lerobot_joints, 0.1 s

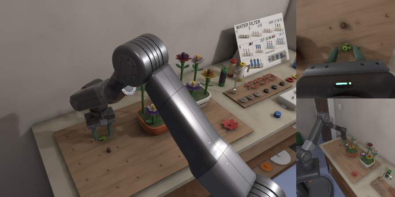R joints -41 57 67 0 55 27, 560 346 43, 0 0 -100, -24 97 0, 49. Torso joints 456. Base. Camera -200 301 794, 78 -15 -60, -19 -98 0
{"j1.pos": -40.8, "j2.pos": 57.0, "j3.pos": 67.5, "j4.pos": 0.0, "j5.pos": 55.4, "j6.pos": 26.9, "grip.pos": 45, "t1.pos": 455.7, "forward.pos": 0.0, "left.pos": 0.0, "turn_left.pos": 0.0}

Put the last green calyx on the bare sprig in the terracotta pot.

{"j1.pos": -40.8, "j2.pos": 57.4, "j3.pos": 67.6, "j4.pos": 0.0, "j5.pos": 54.8, "j6.pos": 27.1, "grip.pos": 35, "t1.pos": 455.7, "forward.pos": -0.2, "left.pos": 0.0, "turn_left.pos": 0.0}
